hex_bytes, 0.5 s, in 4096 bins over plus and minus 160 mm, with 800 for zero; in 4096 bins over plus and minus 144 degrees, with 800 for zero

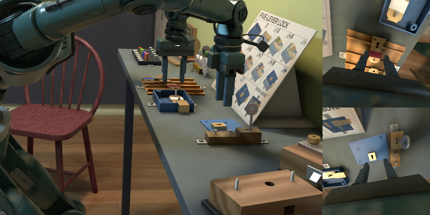R 172 350 1262, 1 100 0, 25 0 -97, 42. L 59 395 1626, 0 100 -1, -97 0 -23, 44. Base. Camera 438, 2 29 96, 100 -5 0

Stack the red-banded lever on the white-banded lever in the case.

8008008008008008009F37FB7F68D77FF7FA7F99A8800800800
